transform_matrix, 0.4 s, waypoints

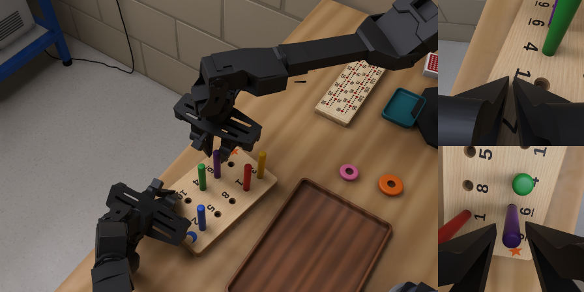R 411 -41 95, -1 -1 -100, 100 7 -1, 25. L 451 51 30, 10 -76 -64, -99 -9 -5, 4. Camera 132 341 771, 34 -48 -81, -82 -58 -1
right matrix: -0.073 0.997 -0.011 0.411 0.997 0.073 -0.008 -0.041 -0.008 -0.012 -1.000 0.095; gripper: 0.025
left matrix: 0.019 -0.994 0.103 0.451 -0.643 -0.091 -0.760 0.051 0.765 -0.052 -0.641 0.030; gripper: 0.004

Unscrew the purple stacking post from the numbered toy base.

right matrix: -0.067 0.998 -0.010 0.412 0.998 0.067 -0.005 -0.042 -0.004 -0.010 -1.000 0.096; gripper: 0.004
left matrix: 0.019 -0.995 0.103 0.451 -0.644 -0.091 -0.760 0.051 0.765 -0.052 -0.642 0.030
